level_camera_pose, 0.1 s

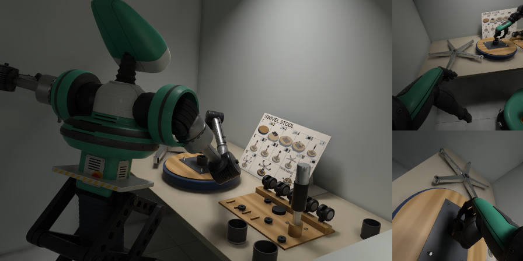R 41 641 1761, -1 100 -1, -43 0 90, 3, tips 18 33 107, 19 58 108, 7 45 65, -10 42 58, -22 41 53. L -550 532 1846, 33 88 -35, -71 -1 -70, 96, tips 15 12 123, 21 -106 124, 4 -106 125, -12 -107 122, -28 -104 102. Base. Camera 761, 2 29 96, 100 -5 0
R510660690499600499457500590003t500500500i500500500m500500500r500500500l500500500 L362633712533588465429499430096t500500500i500500500m500500500r500500500l500500500 B500500500

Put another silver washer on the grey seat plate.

R501664700499600500457499590000t500504498i501495498 L362633712534588465429500430096
